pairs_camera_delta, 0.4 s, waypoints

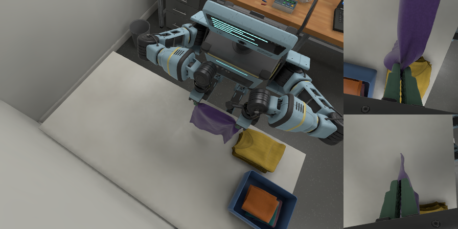R 118 -58 925, -4 47 88, 55 -73 41, 4. L 301 48 881, -3 45 89, 54 -74 40, 5. Base. Camera 1898, 1 -41 -91

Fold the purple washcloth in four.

R: rotation rx=+0.0 ry=-0.1 rz=-0.1 grip=-4 | L: rotation rx=+0.0 ry=-0.1 rz=-0.1 grip=-5 | base forward=+0 left=+0 turn_left=+0.0
